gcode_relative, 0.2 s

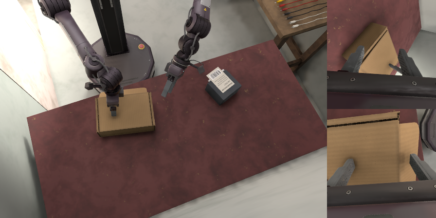R 601 -63 914, 3 -12 -99, -99 13 -4, 104. L 641 167 992, 54 -51 -67, 49 -46 74, 64. Base. Camera 1054 11 1975, -33 12 -94, 25 97 3

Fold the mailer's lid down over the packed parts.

T1 G91 G1 X0.3 Y0.7 Z5.8 A-0.5 B-1.1 C0.4 S103.9
T2 G91 G1 X0.4 Y0.1 Z-0.3
